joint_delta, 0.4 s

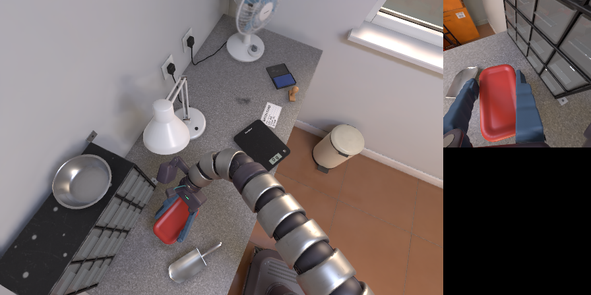R joints -70 31 11 5 51 27 59, 210 719 1014, -62 44 -65, 49 86 12, 98. Torso joints 395. Camera 177 525 1874, 38 7 -92, 30 -95 5

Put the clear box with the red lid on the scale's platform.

R534489524512498487511492
